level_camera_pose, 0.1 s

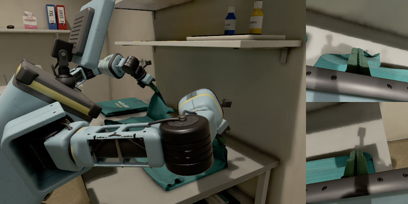R 258 360 737, 50 81 30, 51 0 -86, 3. L 18 256 1148, 62 70 36, 50 0 -87, 2. Base. Camera 1236, 0 27 96, 100 0 0
R565590434550581530551500414003 L505564537562570536550500413002 B500500500

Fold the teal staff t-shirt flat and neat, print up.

R563591433552580531551500414004 L500565534561571535550500413003
